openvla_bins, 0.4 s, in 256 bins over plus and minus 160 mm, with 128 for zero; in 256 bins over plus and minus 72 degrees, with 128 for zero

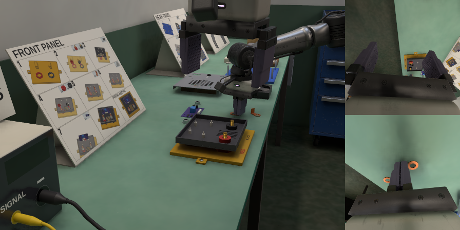R 213 -16 1184, 0 94 34, -79 -21 57, 1. L 71 -63 511, -1 92 39, -84 -22 50, 94. Camera 410, 0 -94 -34

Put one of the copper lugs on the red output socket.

128 111 121 128 128 128 0 128 128 128 128 128 128 255
